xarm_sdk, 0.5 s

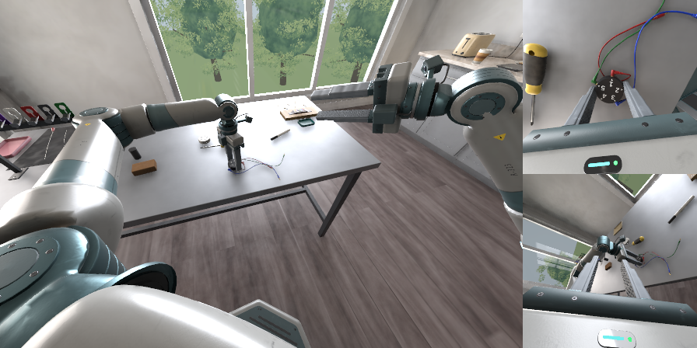R 573 69 1201, 20 93 -31, 27 -35 -89, 50. L 606 374 868, 0 -1 -100, -48 -88 0, 60. Camera 129 33 1396, 63 28 -72, 40 -92 0
right.set_servo_cartesian([572.8, 69.4, 1200.9, -109.1, -18.8, -5.5])
right.set_gripper_position(331)
left.set_servo_cartesian([606.4, 373.7, 867.7, 179.8, -0.3, -28.9])
left.set_gripper_position(395)

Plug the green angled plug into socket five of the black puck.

right.set_servo_cartesian([573.5, 69.8, 1200.5, -109.0, -18.9, -5.6])
left.set_servo_cartesian([606.7, 374.0, 865.3, 180.1, 0.1, -28.9])
left.set_gripper_position(495)
